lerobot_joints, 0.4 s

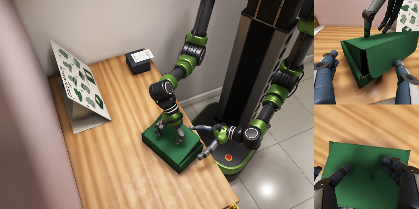R joints -13 20 89 39 -90 98, 611 -27 118, 24 3 -97, 13 -99 0, 70, tips 0 -44 145, 12 43 147, -12 43 147. L joints 6 -6 93 74 -85 12, 534 69 86, 73 -58 -36, -62 -78 0, 126, tips 0 76 145, 12 -74 146, -12 -74 146. Torso joints 658. Base. Camera 1113 364 1158, -46 -41 -79, -66 75 -1
{"right_j1.pos": -13.4, "right_j2.pos": 19.9, "right_j3.pos": 89.0, "right_j4.pos": 38.5, "right_j5.pos": -90.2, "right_j6.pos": 97.6, "right_grip.pos": 56, "right_thumb_x.pos": 0.0, "right_thumb_y.pos": -44.0, "right_thumb_z.pos": 145.3, "right_index_x.pos": 11.5, "right_index_y.pos": 43.1, "right_index_z.pos": 146.6, "right_middle_x.pos": -11.5, "right_middle_y.pos": 43.2, "right_middle_z.pos": 146.6, "left_j1.pos": 5.7, "left_j2.pos": -6.5, "left_j3.pos": 93.2, "left_j4.pos": 74.5, "left_j5.pos": -85.4, "left_j6.pos": 11.7, "left_grip.pos": 100, "left_thumb_x.pos": 0.0, "left_thumb_y.pos": 75.9, "left_thumb_z.pos": 145.3, "left_index_x.pos": 11.5, "left_index_y.pos": -74.1, "left_index_z.pos": 146.4, "left_middle_x.pos": -11.5, "left_middle_y.pos": -74.2, "left_middle_z.pos": 146.3, "t1.pos": 658.3, "forward.pos": 0.0, "left.pos": 0.0, "turn_left.pos": 0.0}

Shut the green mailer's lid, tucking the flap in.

{"right_j1.pos": -14.0, "right_j2.pos": 14.9, "right_j3.pos": 92.0, "right_j4.pos": 38.2, "right_j5.pos": -88.3, "right_j6.pos": 96.7, "right_grip.pos": 58, "right_thumb_x.pos": 0.0, "right_thumb_y.pos": -45.5, "right_thumb_z.pos": 145.4, "right_index_x.pos": 11.5, "right_index_y.pos": 43.7, "right_index_z.pos": 146.6, "right_middle_x.pos": -11.5, "right_middle_y.pos": 44.6, "right_middle_z.pos": 146.6, "left_j1.pos": 6.3, "left_j2.pos": -8.6, "left_j3.pos": 96.3, "left_j4.pos": 74.3, "left_j5.pos": -86.0, "left_j6.pos": 12.5, "left_grip.pos": 100, "left_thumb_x.pos": 0.0, "left_thumb_y.pos": 74.1, "left_thumb_z.pos": 146.0, "left_index_x.pos": 11.5, "left_index_y.pos": -74.1, "left_index_z.pos": 146.5, "left_middle_x.pos": -11.5, "left_middle_y.pos": -74.2, "left_middle_z.pos": 146.3, "t1.pos": 658.2, "forward.pos": -0.1, "left.pos": 0.0, "turn_left.pos": 0.0}
